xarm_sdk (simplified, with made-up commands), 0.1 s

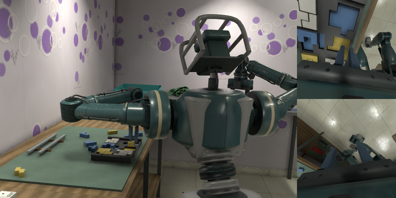R 341 -271 221, -1 0 -100, -78 -62 0, 57. L 304 250 65, 0 -1 -100, -33 -94 1, 13. Base. Camera -1118 485 499, 97 -20 -17, -20 -98 3
right.set_servo_cartesian([341.4, -271.1, 220.9, 179.7, 0.2, -51.3])
right.set_gripper_position(443)
left.set_servo_cartesian([304.0, 250.3, 64.6, 179.5, -0.1, -19.5])
left.set_gripper_position(99)
base.move(0.0, 0.0, 0.0)

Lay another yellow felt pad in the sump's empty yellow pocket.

right.set_servo_cartesian([341.4, -271.1, 220.8, 179.7, 0.3, -51.3])
left.set_servo_cartesian([305.5, 250.1, 61.6, 179.8, 0.3, -19.5])
left.set_gripper_position(81)
base.move(0.1, 0.0, 0.0)
